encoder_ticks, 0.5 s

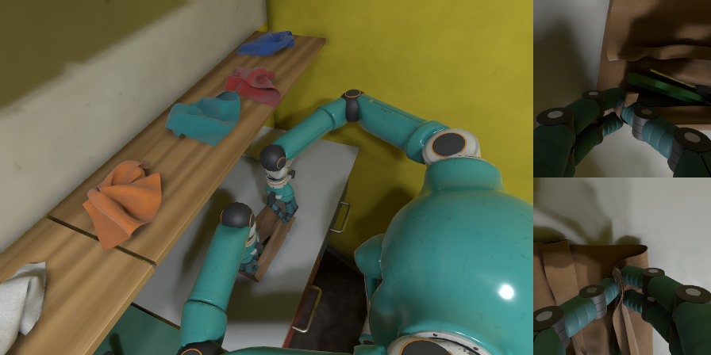R joints 83 58 -69 107 88 -87 -108, 436 -163 860, -10 1 -100, -99 10 10, 0, tips 0 -11 146, 12 7 147, -12 6 148. L joints 88 41 -68 102 -99 85 -9, 449 30 869, 1 -9 -100, 5 -99 9, 0, tips 0 7 147, 12 -6 148, -12 -6 147. Torso joints 452. Base. Camera 173 393 1659, 34 -61 -71, -91 -42 -7
2992,2710,1265,3268,3045,1058,822,0,0,-11,146,12,7,147,-12,6,148,3047,2514,1269,3206,922,3018,1946,0,0,7,147,12,-6,148,-12,-6,147,452,0,0,2048

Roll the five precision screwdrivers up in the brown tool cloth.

2995,2700,1264,3242,3055,1052,800,0,0,-1,143,12,-1,144,-12,-2,144,3049,2509,1267,3190,920,3018,1937,0,0,-3,143,12,4,144,-12,0,145,452,0,0,2048
